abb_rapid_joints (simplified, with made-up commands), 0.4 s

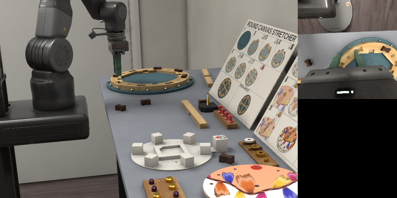R joints -49 20 121 1 39 44, 297 176 83, -1 1 -100, -6 100 1, 42. Torso joints 487. Base. Camera 161 -1666 488, 13 95 -27, 99 -15 -5
MoveAbsJ [-48.7,20.0,120.9,1.2,39.1,44.5], v10, fine, tool0;
g_MoveTo 41.9;
Set_torso [487.2];
Set_base [0.0,0.0,0.0];

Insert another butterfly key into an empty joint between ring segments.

MoveAbsJ [-33.0,15.2,128.3,0.2,37.2,13.5], v300, fine, tool0;
Set_base [-0.1,0.0,0.0];
